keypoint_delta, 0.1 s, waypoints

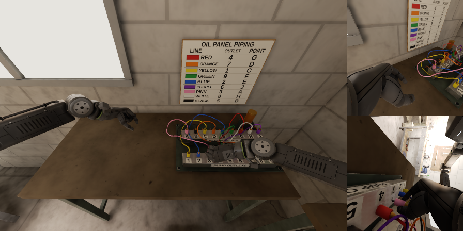R 159 495 306, -39 63 67, -86 0 -50, 4, tips 14 27 104, 13 52 105, 5 37 57, -8 35 50, -18 34 46. L -168 388 369, 56 79 -24, -25 -11 -96, 17, tips 13 -19 105, 13 -60 105, 6 -37 62, -8 -34 55, -18 -32 50. Base. Head 0 42. Camera 566, 0 67 74, 100 0 0

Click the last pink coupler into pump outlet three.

R498499502499507493507507497t500505499i500495499m500500500r500500501l500500500 L500500500498500496501501505t500500500i500500500m500500500r500500499l500500499 B500500500 E498501
